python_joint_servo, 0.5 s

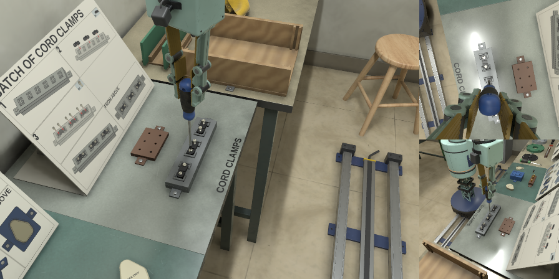R joints 44 40 93 0 47 -114, 625 -579 214, 0 0 -100, 94 -34 0, 32. Torso joints 145. Camera 394 28 726, 21 -67 -71, -96 -29 0
arm.servo_j([0.771, 0.703, 1.618, -0.004, 0.817, -1.995])
arm.gripper.move(0.032)
torso.move(0.145)

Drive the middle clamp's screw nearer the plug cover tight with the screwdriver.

arm.servo_j([0.772, 0.711, 1.625, 0.000, 0.804, -1.623])
arm.gripper.move(0.000)
